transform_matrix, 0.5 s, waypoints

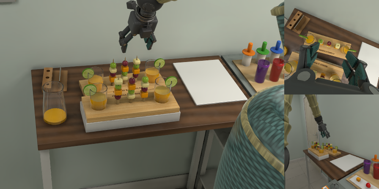R 713 -22 223, 39 -11 -91, -29 -96 -1, 80. Base. Camera -300 770 955, 62 -51 -59, -60 -80 7
matrix: 0.873 -0.290 0.392 0.713 -0.267 -0.957 -0.112 -0.022 0.407 -0.007 -0.913 0.223; gripper: 0.080
base: 0.000 0.000 0.000

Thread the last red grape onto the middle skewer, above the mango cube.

matrix: 0.875 -0.288 0.389 0.686 -0.263 -0.958 -0.117 -0.030 0.406 0.000 -0.914 0.286; gripper: 0.100
